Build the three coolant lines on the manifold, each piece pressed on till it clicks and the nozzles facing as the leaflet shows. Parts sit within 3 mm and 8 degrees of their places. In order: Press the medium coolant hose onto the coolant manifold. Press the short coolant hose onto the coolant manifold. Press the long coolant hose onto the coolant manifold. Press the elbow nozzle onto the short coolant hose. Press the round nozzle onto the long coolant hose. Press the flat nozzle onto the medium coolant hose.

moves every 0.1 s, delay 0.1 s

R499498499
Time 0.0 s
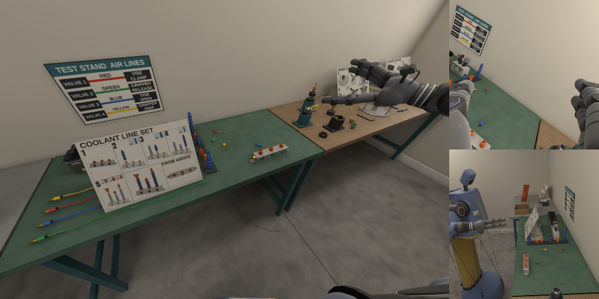C542 R603549392436507576567456560152t500408677i515590678m485590678e670633269

R499497499
R498494498e499498498
R498489498e498493498
R499484498e498488498
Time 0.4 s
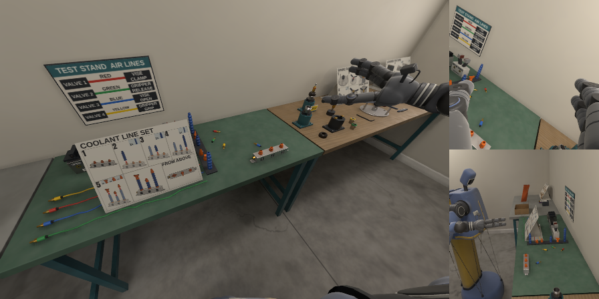C542 R603549392436507576567456560152t500408677i515590678m485590678e670633269

R499481499e498485498
R499477499e499481499
R498473499e501478500
R498473498e502477500
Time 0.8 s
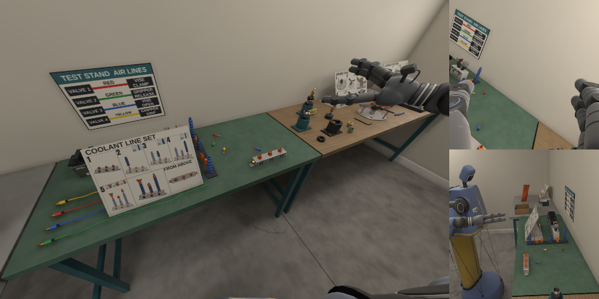C542 R603548392436507576567456560152t500408677i515590678m485590678e670632269

R499476498e500480499
R499478498e498482498
R499477499e499481499
R499478499e499482499
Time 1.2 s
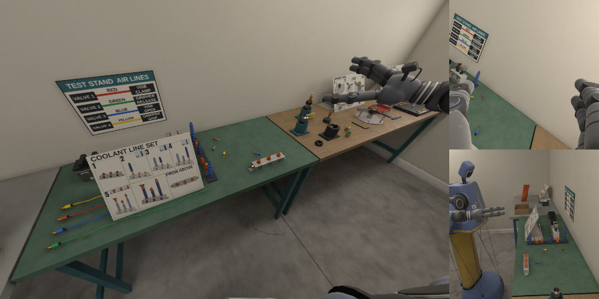C542 R603547392436507576567456560152t500408677i515590678m485590678e670631269

R498478498e499482499
R498479498e499483498
R499479499e499483498
R499480499e498484498
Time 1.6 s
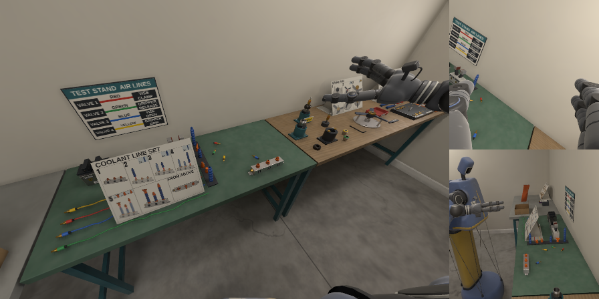C542 R603547392436507576567456560152t500408677i515590678m485590678e670631269

R499478498e498483498
R498477498e499481499
R498478498e499482498
R499479499e499483498
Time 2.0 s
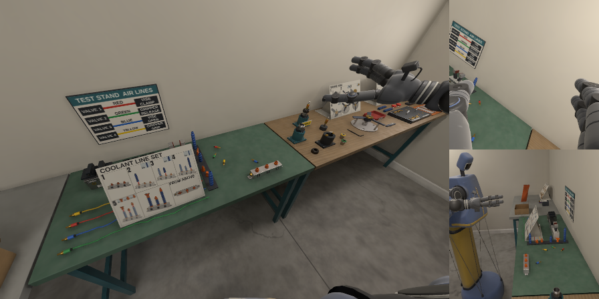C542 R603547392436507576567456560152t500408677i515590678m485590678e670631269

R499478499e499482499
R498478498e499482499
R498478498e499483498
R499480498e498484498
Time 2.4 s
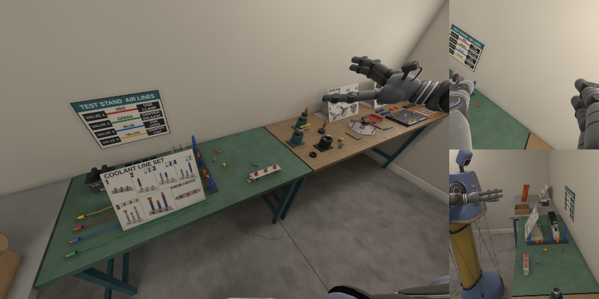C542 R603547392436507576567456560152t500408677i515590678m485590678e670631269

R499479499e498483498
R499477499e499481498
R498477498e499481498
R498479498e498483498
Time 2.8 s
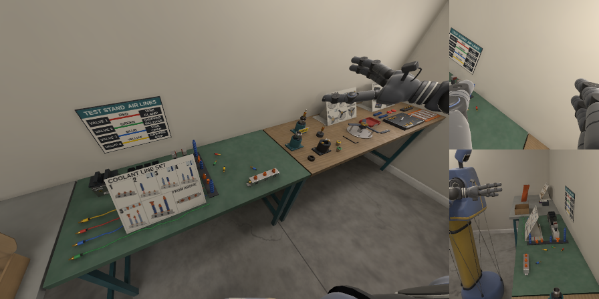C542 R603547392436507576567456560152t500408677i515590678m485590678e670632269

R498481498e497485497
R499485498e497488496
R499490499e498494497
hold
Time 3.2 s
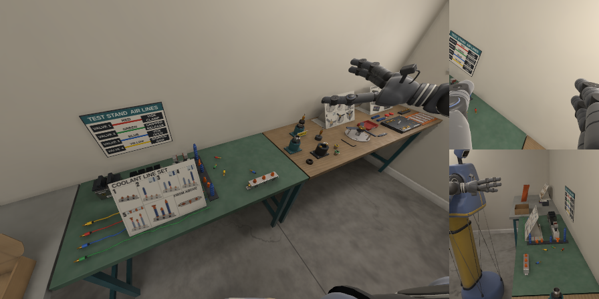C542 R603549392436507576567456560152t500408677i515590678m485590678e669633268

hold
hold
hold
hold
R489509497498499499500t500507500i500493500m500493500
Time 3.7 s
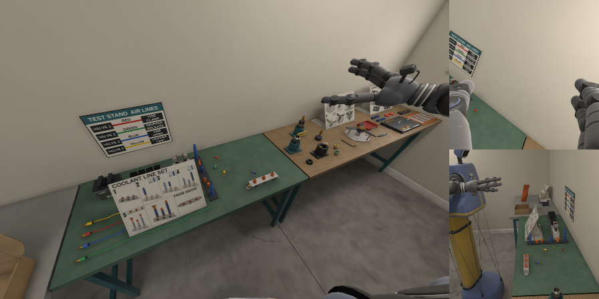C542 R603549392436507576567456560152t500408677i515590678m485590678e669633268

R480523496496499499500t500512500i500488500m500488500
R474532496495499499500t500511500i500489500m500489500
R470538496494498498500t500509499i500490499m500490499
R468541495494497498500t500507499i500489499m500489499
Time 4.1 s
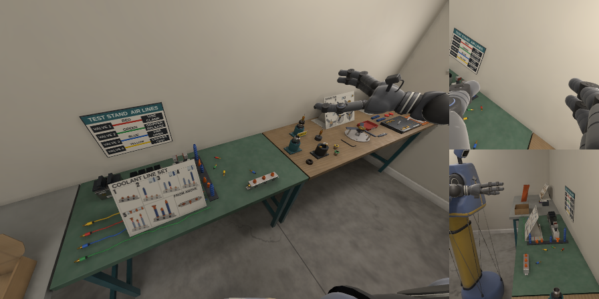C542 R594560391435512575565459564135t500420677i515578679m485578679e667638266

R468540494494497498500t500506500i500489500m500489500
R468541494494498498500t500506500i500488500m500488500
R468541494494498499500t500507500i500488500m500488500
R468540494495498499500t500508500i500488500m500488500
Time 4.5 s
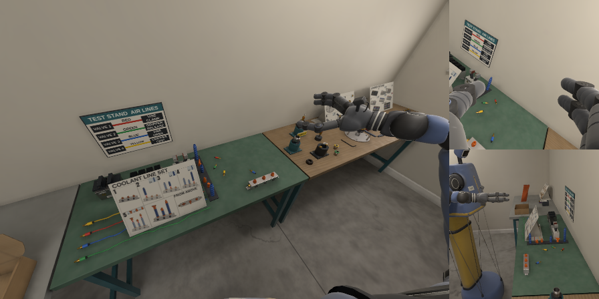C542 R580580390432520571562464570113t500429677i515564678m485564678e662645263

R469540493495498499500t500508500i500488500m500488500
R468540492495498499500t500509500i500488500m500488500
R469540492496498499500t500509500i500488500m500488500
R468541492496498499500t500509500i500488500m500488500
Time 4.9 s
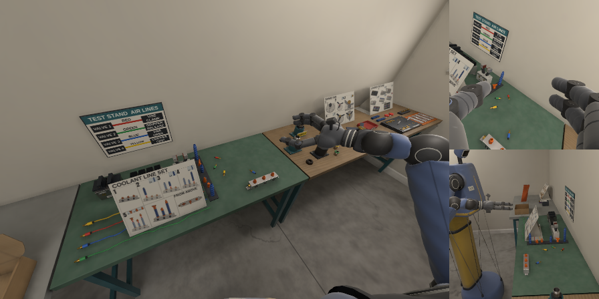C542 R566598388431526567560468574088t500439677i515549678m485549678e656653259

R468540492496498499500t500509500i500488500m500488500e482519491
R468540492496498499500t500510500i500488500m500488500e480520490
R469541491496498499500t500512500i500489500m500489500e479520489
R469541491495498499500t500512500i500495500m500495500
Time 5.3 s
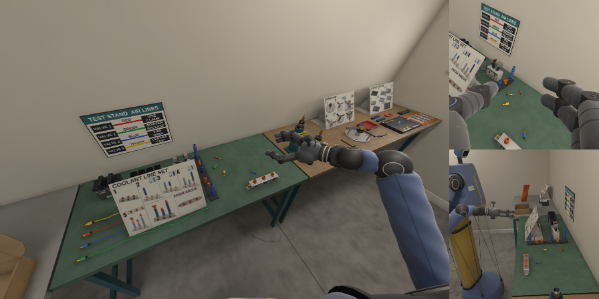C542 R553617385429530563557472577062t500450677i515535678m485535678e647663255

R468540492495498499500t500512500i500496500m500496500
R468540493495499499500t500512500
R468540492495499499500t500503499i500496499m500496499
R468540492495498499500t500510497i500490498m500490498
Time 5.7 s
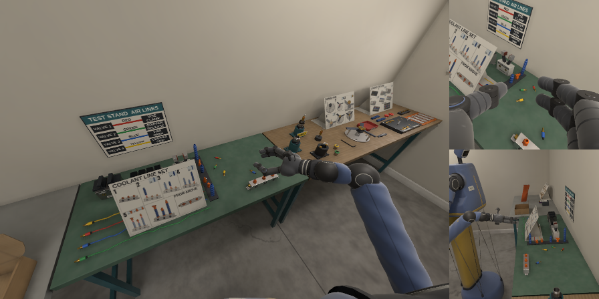C542 R539636382428535559555477580042t500465677i515530678m485530678e637670252

R468540493494498499500t500503500i500499500m500499500e478516495
R468540494493499499500t500510498i500495499m500495499e478515498
R468540495493499498500t500499501i500505501m500505501e480513501
R468540496493498498500t500498501e481511504
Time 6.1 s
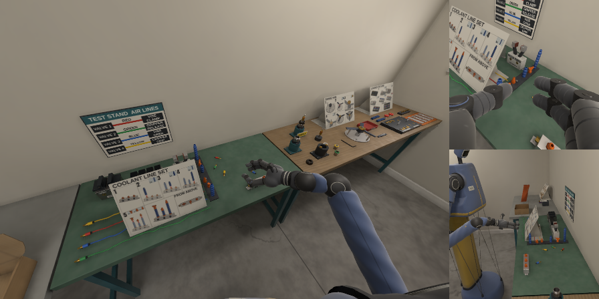C542 R525655380427541554553484584029t500472675i515524677m485524677e627678251

R468540496492498498500i500505501m500505501e481510505
R468540495492498498500e480510506
R468539496492498498500
R468539497492499498500
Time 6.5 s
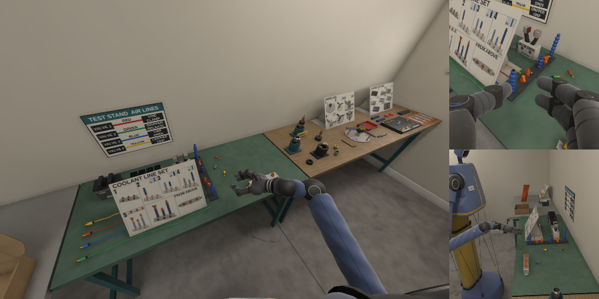C542 R511674379426549546549493587037t500469676i515529678m485529678e617683253

R471538497493499498500
R477531499496499498500
R485522501498500499500
R493511501
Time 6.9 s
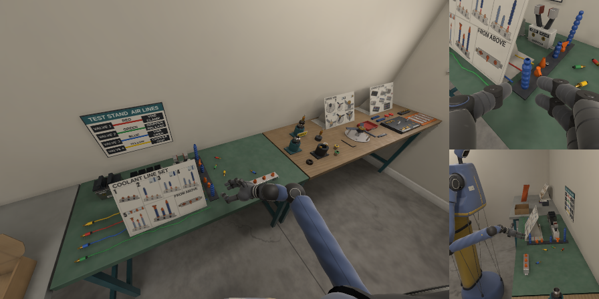C542 R500689379426554541548499588037t500469676i515529678m485529678e610686254

hold
hold
hold
hold
R498498498
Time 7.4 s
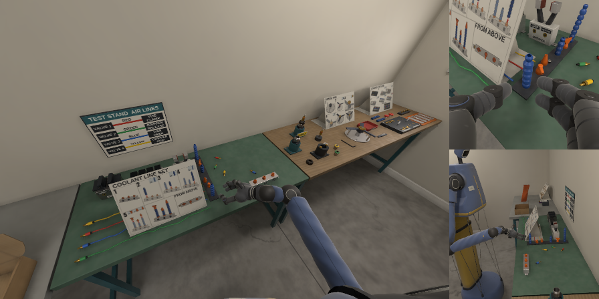C542 R499691379427554541548500587037t500469676i515529678m485529678e609687254

R498497498
hold
hold
hold
R490508506
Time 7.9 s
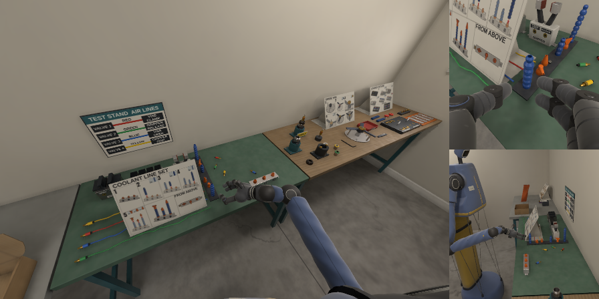C542 R499691379427554541548500587037t500469676i515529678m485529678e609687254

R481516513500499500500
R477519516
R478519516
R480516512t500504499i500497499m500497499
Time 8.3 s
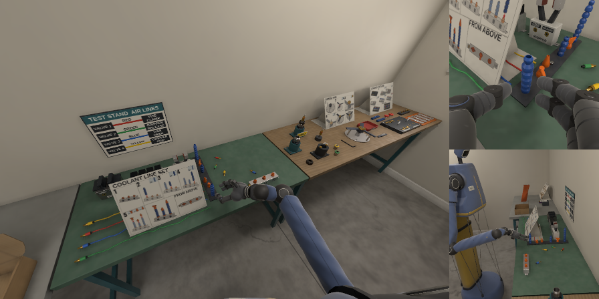C542 R491698385426554540547500588038t500469676i515529678m485529678e600689258

R483514508t500503500i500497500m500497500
R484512506t500504500i500496500m500496500
R486510506t500503501i500496501m500496501
R491505504t500505499i500497499m500497499
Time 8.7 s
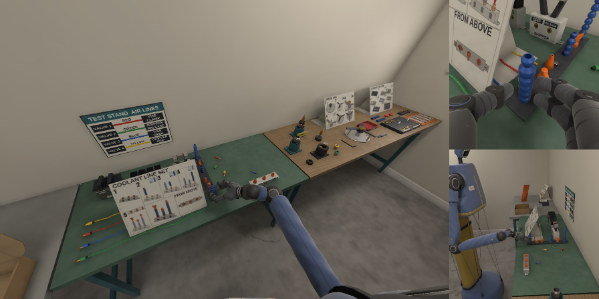C542 R483705390426554540547500588031t500473676i515526678m485526678e594691261

Rt500502500i500498500m500498500
hold
R500499498t500503501i500497501m500497501
Rt500504500i500496500m500496500
